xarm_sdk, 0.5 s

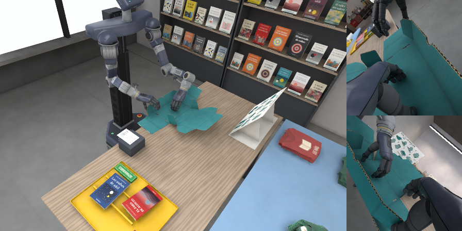R 448 -173 72, 45 13 -88, 76 46 45, 75, tips 15 1 124, 21 91 125, 4 91 125, -12 91 122, -27 93 108. L 508 15 17, 1 0 -100, -5 100 0, 69, tips 15 -4 125, 21 -88 126, 4 -90 125, -12 -92 122, -28 -93 108. Base. Camera 1273 -1070 1088, -44 61 -66, 77 63 7
right.set_servo_cartesian([448.2, -172.7, 71.8, 152.8, 6.4, 117.8])
right.set_gripper_position(664)
right.move_thumb(14.9, 1.0, 124.1)
right.move_index(20.5, 91.1, 125.0)
right.move_middle(3.8, 90.8, 125.1)
right.move_ring(-12.4, 91.3, 121.7)
right.move_little(-27.1, 92.9, 107.8)
left.set_servo_cartesian([508.4, 14.7, 17.0, -179.8, 0.4, -177.1])
left.set_gripper_position(614)
left.move_thumb(14.8, -4.4, 124.5)
left.move_index(20.8, -87.9, 125.5)
left.move_middle(4.1, -89.5, 124.8)
left.move_ring(-12.4, -91.8, 121.9)
left.move_little(-28.1, -93.2, 107.8)
base.move(0.0, 0.0, 0.0)

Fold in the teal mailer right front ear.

right.set_servo_cartesian([484.5, -122.2, 76.9, 171.0, 7.2, 111.4])
right.set_gripper_position(640)
right.move_thumb(15.2, 4.3, 124.5)
right.move_middle(4.0, 91.2, 125.4)
right.move_ring(-12.5, 91.8, 121.7)
right.move_little(-27.1, 93.0, 108.0)
left.set_servo_cartesian([506.8, 16.3, 7.0, -180.2, 0.0, -177.2])
left.set_gripper_position(631)
left.move_thumb(15.0, -4.3, 124.8)
left.move_index(21.0, -90.0, 125.6)
left.move_middle(4.2, -89.2, 125.5)
left.move_ring(-12.5, -92.2, 122.0)
left.move_little(-27.7, -94.1, 107.7)
base.move(0.1, 0.1, 0.0)
